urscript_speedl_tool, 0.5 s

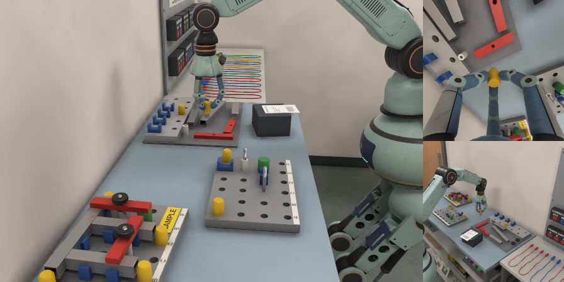R -16 384 1126, 0 100 0, 45 0 -89, 19, tips 0 -17 146, 16 10 146, -14 8 146. Base. Camera 1370, 0 41 91, 100 0 0

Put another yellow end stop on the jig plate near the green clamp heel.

speedl(in_tool([0.036, 0.239, -0.007, 0.00, -0.01, -0.09]), a=5)
rq_move(248)
set_thumb([0.000, 0.000, 0.000])
set_index([0.000, 0.000, 0.000])
set_middle([0.000, 0.000, 0.000])
set_base([0.000, 0.000, 0.000])
